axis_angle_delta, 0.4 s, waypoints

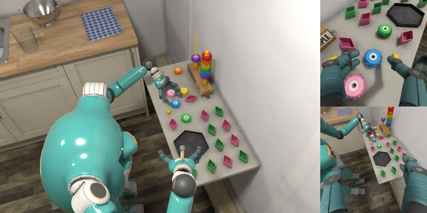R 367 -80 360, 3 81 -58, 100 -5 -2, 126, tips 0 -75 146, 12 74 147, -12 74 147. L 381 448 59, 50 -53 -68, -73 -68 -1, 64, tips 0 41 145, 12 -40 146, -12 -40 146. Base. Camera 319 -630 1349, -1 62 -78, 100 -7 -7

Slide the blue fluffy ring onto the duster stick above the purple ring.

right position: 0.0 0.0 0.1
left position: 1.1 -0.9 -2.9; gripper: 6.3; thumb: 0.0 -0.2 0.0; index: 0.0 0.2 0.0; middle: 0.0 0.2 0.0
base: -0.1 0.1 0.0
